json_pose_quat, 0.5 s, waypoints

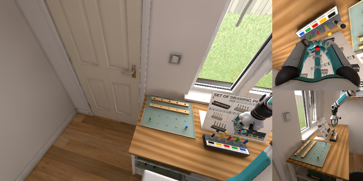R 526 -283 201, 0 0 -100, 99 14 0, 9, tips 0 -12 147, 11 -3 147, 7 10 147, -8 11 147, -13 -4 147. Base. Camera 22 209 845, 70 21 -68, 28 -96 0
{"arm": {"position": [0.526, -0.283, 0.201], "rotation": [0.001, 0.655, 0.756, 0.000], "gripper": 0.009, "thumb": [0.000, -0.012, 0.147], "index": [0.011, -0.003, 0.147], "middle": [0.007, 0.010, 0.147], "ring": [-0.008, 0.011, 0.147], "little": [-0.013, -0.004, 0.147]}, "base": [0.000, 0.000, 0.000]}

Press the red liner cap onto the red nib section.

{"arm": {"position": [0.525, -0.281, 0.183], "gripper": 0.000, "thumb": [0.000, 0.000, 0.140], "index": [-0.006, 0.002, 0.136], "middle": [-0.002, -0.003, 0.138], "ring": [0.000, -0.002, 0.138], "little": [0.005, 0.002, 0.135]}}
